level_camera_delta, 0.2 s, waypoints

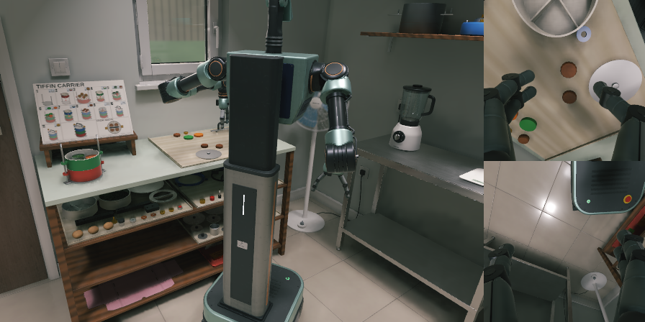R 413 671 1311, 0 100 0, -90 0 44, 126, tips 0 -75 146, 12 74 147, -12 74 147. L -87 512 1801, 0 100 3, -11 3 -99, 74, tips 0 46 145, 12 -45 147, -12 -45 147. Base. Camera 1465, 1 38 93, 100 -3 0

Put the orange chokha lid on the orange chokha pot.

R500500500500500500500i500500500m500500500 L488504516500500500501t500500500i500499499m500500500 B500500500
